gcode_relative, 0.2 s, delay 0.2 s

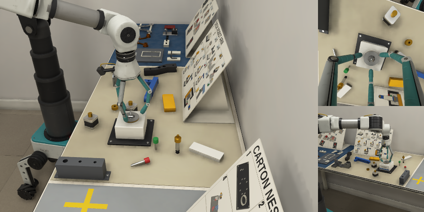R 557 -394 90, 0 2 -100, 12 99 2, 64, tips 0 -39 200, 33 19 200, -33 19 199. Base. Camera 848 -1228 686, -19 82 -55, 98 21 -1

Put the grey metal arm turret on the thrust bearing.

G91 G1 X0.0 Y0.0 Z0.0 A0.0 B0.0 C0.0 S63.8
